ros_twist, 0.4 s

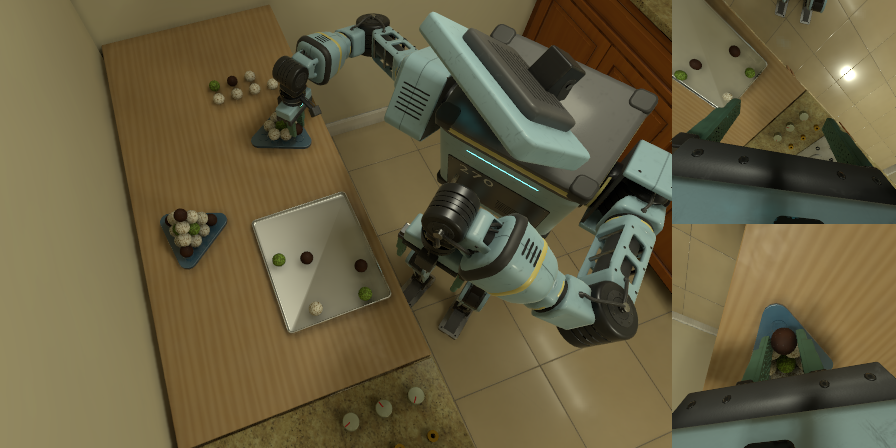R 178 -571 76, 0 0 -100, 99 14 0, 33. L 431 -3 324, 0 0 -100, 0 100 0, 110. Base. Camera 813 77 1151, -37 -29 -88, -62 79 -1

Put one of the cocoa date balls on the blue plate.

right_twist: {linear: {x: -0.023, y: -0.010, z: -0.004}, angular: {x: 0.00, y: 0.02, z: -0.04}}
right_gripper: {position: 0.031}
left_twist: {linear: {x: 0.000, y: 0.000, z: 0.000}, angular: {x: 0.00, y: 0.00, z: 0.00}}
left_gripper: {position: 0.110}
cmd_vel: {linear: {x: 0.000, y: 0.000}, angular: {z: 0.000}}
